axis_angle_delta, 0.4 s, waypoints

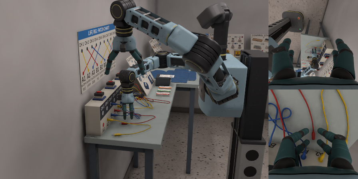R 486 -128 53, -1 0 -100, -19 98 1, 21, tips 18 -18 131, 19 19 131, -19 18 131, -19 -18 131. L 439 274 403, 2 -20 -98, 100 8 0, 112, tips 19 66 131, 19 -66 131, -19 -66 131, -19 66 131. Base. Camera 289 1290 638, 11 -95 -29, -99 -11 -1

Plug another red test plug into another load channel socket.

right position: -0.1 -0.1 -4.1; rotation: -0.69 0.73 0.02 0.6; gripper: 2.1; thumb: 0.0 -0.1 0.0; index: 0.0 0.0 0.0; middle: 0.0 0.0 0.0; ring: 0.0 -0.1 0.1
left position: 0.0 0.0 0.0; rotation: 0.96 -0.27 0.01 0.1
base: 0.0 0.0 0.0
